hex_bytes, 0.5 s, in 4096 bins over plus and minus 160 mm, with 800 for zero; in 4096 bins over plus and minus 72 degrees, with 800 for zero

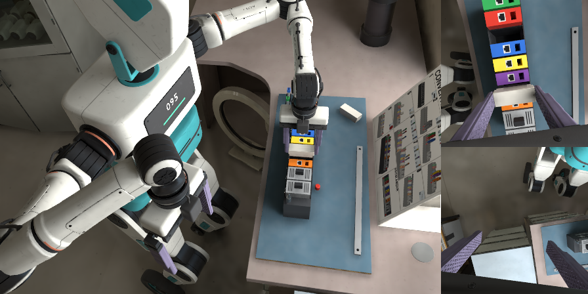R -146 725 352, 0 100 0, 48 0 88, 128. L 132 994 754, 0 100 0, 98 0 -18, 76. Base. Camera 1138, -9 78 62, 99 11 0

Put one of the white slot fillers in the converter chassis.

8008008008008008000008057FD98380080080082F800800800
